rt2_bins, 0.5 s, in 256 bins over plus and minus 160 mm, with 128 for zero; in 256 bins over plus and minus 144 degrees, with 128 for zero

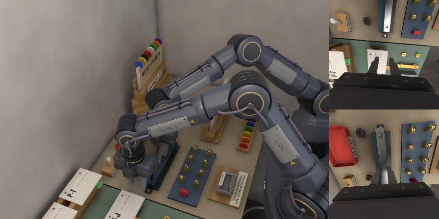R 539 88 84, 0 0 -100, -100 7 0, 18. L 550 266 128, -1 0 -100, -100 6 1, 30. Base. Camera 247 808 962, 27 -70 -66, -94 -33 -3

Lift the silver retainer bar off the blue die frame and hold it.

0 128 128 149 128 128 128 254 128 128 128 128 128 128 185 128 128 128
